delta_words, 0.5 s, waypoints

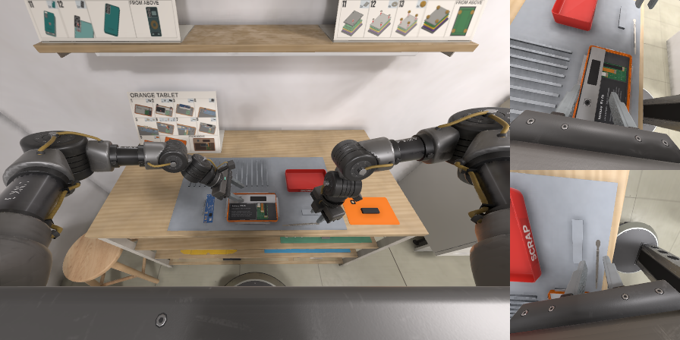R 229 596 253, -3 100 0, 31 1 -95, 30. L -58 594 346, 64 77 1, 0 0 -100, 54. Base. Head 0 52. Camera 670, 0 79 61, 100 0 0

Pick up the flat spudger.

R left 46 up 3 near 10 cw 14 tipright 2 L right 0 B500500500
